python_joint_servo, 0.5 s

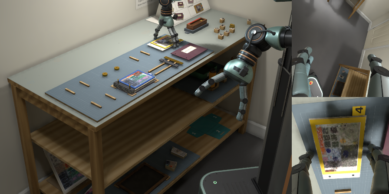R joints 1 43 49 51 -63 -158, 329 -608 29, -1 2 -100, -61 79 2, 126, tips 0 -73 145, 12 72 147, -12 72 146. L joints -40 70 138 7 -70 -143, 380 409 282, 55 31 -77, 80 -44 40, 126, tips 0 75 145, 12 -74 147, -12 -74 147. Torso joints 930. Base. Camera 798 1475 1008, -15 -83 -53, -99 17 1
right.servo_j([0.024, 0.749, 0.862, 0.884, -1.108, -2.760])
right.gripper.move(0.126)
right.move_thumb(0.000, -0.073, 0.145)
right.move_index(0.012, 0.072, 0.147)
right.move_middle(-0.012, 0.072, 0.146)
left.servo_j([-0.698, 1.227, 2.413, 0.125, -1.226, -2.502])
left.gripper.move(0.126)
left.move_thumb(0.000, 0.075, 0.145)
left.move_index(0.012, -0.074, 0.147)
left.move_middle(-0.012, -0.074, 0.147)
torso.move(0.930)
base.move(0.000, 0.000, 0.000)

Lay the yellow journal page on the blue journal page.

right.servo_j([0.037, 0.736, 0.839, 0.864, -1.096, -2.766])
right.move_thumb(0.000, -0.074, 0.146)
right.move_index(0.012, 0.071, 0.147)
right.move_middle(-0.012, 0.072, 0.147)
left.servo_j([-0.698, 1.226, 2.413, 0.125, -1.226, -2.503])
